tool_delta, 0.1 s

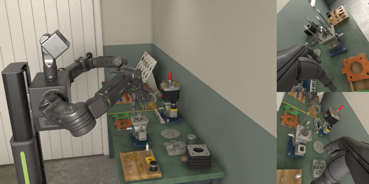R -9 496 1194, 0 100 0, 40 0 92, 81, tips 13 -10 103, 18 89 104, 3 90 105, -11 90 102, -24 88 86. L -77 592 1627, 0 100 0, -53 0 85, 31, tips 14 -9 105, 13 -68 93, 5 -37 62, -8 -34 55, -18 -33 50. Base. Camera 776, -1 34 94, 100 2 0

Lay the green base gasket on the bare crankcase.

R500500500 L483520562500500518503t498505491i500503499m500500500r500500500l500500501
